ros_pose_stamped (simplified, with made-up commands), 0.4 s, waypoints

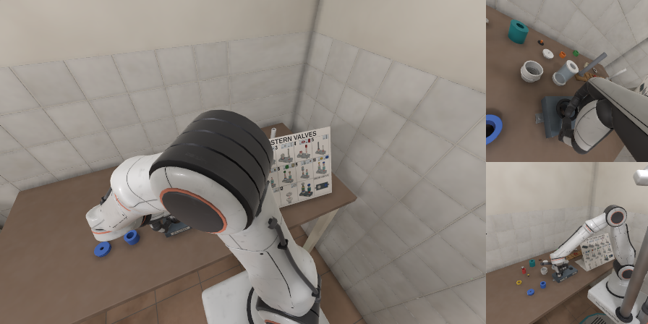R 450 228 49, -7 -8 -99, 75 -66 0, 0, tips 24 54 154, 26 77 157, 9 63 92, -15 60 81, -31 59 74. Base. Camera 15 126 737, 64 -28 -71, -40 -92 0
pose: {position: {x: 0.4501, y: 0.2282, z: 0.0487}, orientation: {x: 0.909, y: 0.414, z: -0.048, w: 0.023}}
gripper: {position: 0.0000}
thumb: {thumb_x: 0.0243, thumb_y: 0.0536, thumb_z: 0.1543}
index: {index_x: 0.0263, index_y: 0.0766, index_z: 0.1568}
middle: {middle_x: 0.0093, middle_y: 0.0628, middle_z: 0.0919}
ring: {ring_x: -0.0146, ring_y: 0.0596, ring_z: 0.0814}
little: {little_x: -0.0309, little_y: 0.0589, little_z: 0.0743}
base: {forward: 0.0000, left: 0.0000, turn_left: 0.000}

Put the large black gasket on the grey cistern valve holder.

pose: {position: {x: 0.4498, y: 0.2243, z: 0.0392}, orientation: {x: 0.909, y: 0.417, z: 0.021, w: -0.007}}
thumb: {thumb_x: 0.0252, thumb_y: 0.0568, thumb_z: 0.1530}
index: {index_x: 0.0275, index_y: 0.0726, index_z: 0.1548}
middle: {middle_x: 0.0093, middle_y: 0.0626, middle_z: 0.0918}
ring: {ring_x: -0.0148, ring_y: 0.0593, ring_z: 0.0812}
little: {little_x: -0.0300, little_y: 0.0583, little_z: 0.0749}
base: {forward: 0.0000, left: -0.0001, turn_left: -0.001}
